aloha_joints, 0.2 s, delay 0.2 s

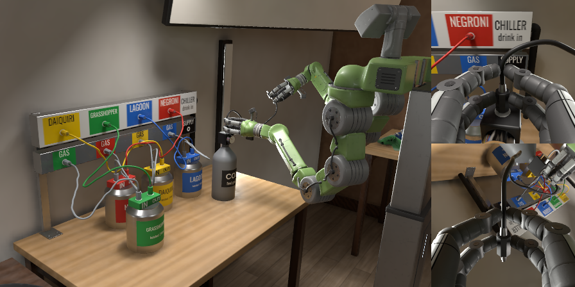R joints 35 32 76 11 112 -134 -67, 626 -322 431, 47 71 -52, -46 70 54, 3, tips 18 -8 147, 18 11 147, -18 14 145, -18 -14 146. L joints -30 -10 45 85 119 48 -63, 663 8 352, 100 0 1, 0 -100 -2, 2, tips 19 7 147, 18 -11 147, -18 -13 146, -18 13 145. Torso joints 702. Base. Camera -325 1414 767, 57 -77 -28, -79 -61 4
[-0.516, -0.166, 0.787, 1.481, 2.071, 0.835, -1.103, 0.01, 0.019, 0.007, 0.147, 0.018, -0.011, 0.147, -0.018, -0.013, 0.146, -0.018, 0.013, 0.145, 0.615, 0.550, 1.325, 0.193, 1.960, -2.345, -1.166, 0.02, 0.018, -0.008, 0.147, 0.018, 0.011, 0.147, -0.018, 0.014, 0.145, -0.018, -0.014, 0.146, 0.702, 0.000, 0.000, 0.000]

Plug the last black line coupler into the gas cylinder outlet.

[-0.512, -0.164, 0.746, 1.465, 2.050, 0.804, -1.045, 0.00, 0.019, -0.032, 0.117, 0.018, 0.042, 0.101, -0.018, 0.035, 0.106, -0.018, -0.035, 0.107, 0.611, 0.562, 1.311, 0.192, 1.953, -2.340, -1.170, 0.00, 0.018, 0.010, 0.138, 0.018, -0.015, 0.133, -0.018, -0.007, 0.136, -0.018, 0.008, 0.135, 0.702, 0.000, 0.000, 0.000]
